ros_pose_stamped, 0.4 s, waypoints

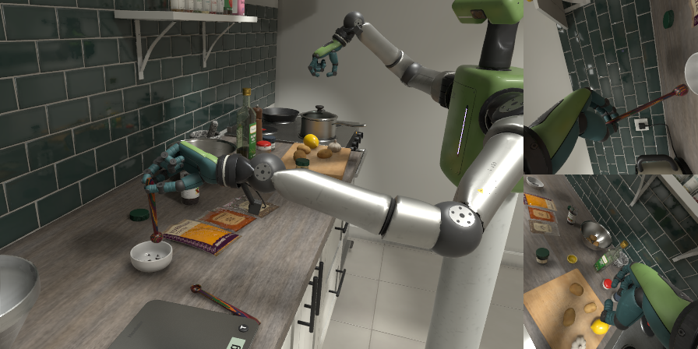R 470 -418 332, 0 0 -100, 97 26 0, 13, tips 17 27 106, 18 67 107, 6 43 74, -10 40 66, -21 39 59. L 790 445 222, 83 48 -30, -56 76 -34, 1, tips 15 -37 124, 24 -53 125, 6 -54 125, -10 -43 56, -22 -42 51. Camera 493 1142 515, 11 -93 -34, -99 -13 2
right_pose: {position: {x: 0.4697, y: -0.4179, z: 0.3317}, orientation: {x: -0.608, y: -0.794, z: 0.001, w: 0.001}}
right_gripper: {position: 0.0134}
right_thumb: {thumb_x: 0.0172, thumb_y: 0.0267, thumb_z: 0.1063}
right_index: {index_x: 0.0175, index_y: 0.0669, index_z: 0.1075}
right_middle: {middle_x: 0.0062, middle_y: 0.0432, middle_z: 0.0739}
right_ring: {ring_x: -0.0102, ring_y: 0.0400, ring_z: 0.0664}
right_little: {little_x: -0.0214, little_y: 0.0391, little_z: 0.0594}
left_pose: {position: {x: 0.7901, y: 0.4451, z: 0.2222}, orientation: {x: -0.345, y: 0.728, z: 0.049, w: 0.590}}
left_gripper: {position: 0.0013}
left_thumb: {thumb_x: 0.0148, thumb_y: -0.0371, thumb_z: 0.1240}
left_index: {index_x: 0.0242, index_y: -0.0532, index_z: 0.1251}
left_middle: {middle_x: 0.0055, middle_y: -0.0536, middle_z: 0.1248}
left_ring: {ring_x: -0.0099, ring_y: -0.0432, ring_z: 0.0560}
left_little: {little_x: -0.0218, little_y: -0.0418, little_z: 0.0506}

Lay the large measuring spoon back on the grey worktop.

right_pose: {position: {x: 0.4698, y: -0.4181, z: 0.3316}, orientation: {x: -0.608, y: -0.794, z: 0.001, w: 0.001}}
right_gripper: {position: 0.0137}
right_thumb: {thumb_x: 0.0172, thumb_y: 0.0262, thumb_z: 0.1068}
right_index: {index_x: 0.0175, index_y: 0.0668, index_z: 0.1074}
right_middle: {middle_x: 0.0062, middle_y: 0.0435, middle_z: 0.0735}
right_ring: {ring_x: -0.0103, ring_y: 0.0398, ring_z: 0.0658}
right_little: {little_x: -0.0211, little_y: 0.0390, little_z: 0.0594}
left_pose: {position: {x: 0.7410, y: 0.5013, z: 0.2078}, orientation: {x: -0.504, y: 0.619, z: -0.093, w: 0.595}}
left_gripper: {position: 0.0000}
left_thumb: {thumb_x: 0.0173, thumb_y: -0.0532, thumb_z: 0.1180}
left_index: {index_x: 0.0215, index_y: -0.0439, index_z: 0.1214}
left_middle: {middle_x: 0.0053, middle_y: -0.0468, middle_z: 0.1213}
left_ring: {ring_x: -0.0101, ring_y: -0.0430, ring_z: 0.0558}
left_little: {little_x: -0.0211, little_y: -0.0410, little_z: 0.0513}
